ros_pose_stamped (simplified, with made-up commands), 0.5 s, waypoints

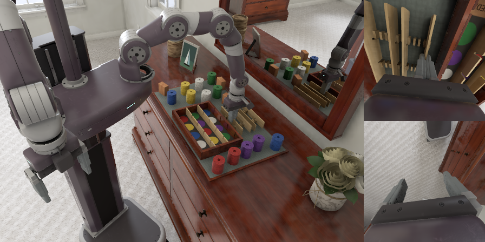R 319 -262 361, 0 0 -100, 0 100 0, 94. L 311 532 42, 0 0 -100, -42 -91 0, 3. Base. Camera 761 -384 877, -48 58 -65, 76 65 2
right_pose: {position: {x: 0.3191, y: -0.2617, z: 0.3609}, orientation: {x: 0.000, y: -1.000, z: 0.000, w: 0.001}}
right_gripper: {position: 0.0940}
left_pose: {position: {x: 0.3113, y: 0.5319, z: 0.0422}, orientation: {x: -0.977, y: 0.214, z: 0.000, w: 0.000}}
left_gripper: {position: 0.0028}
base: {forward: 0.0000, left: 0.0000, turn_left: 0.000}

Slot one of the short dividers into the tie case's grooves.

right_pose: {position: {x: 0.3191, y: -0.2620, z: 0.3609}, orientation: {x: 0.000, y: -1.000, z: 0.000, w: 0.000}}
left_pose: {position: {x: 0.2813, y: 0.5096, z: 0.1061}, orientation: {x: -0.926, y: 0.377, z: -0.004, w: -0.001}}
left_gripper: {position: 0.0000}
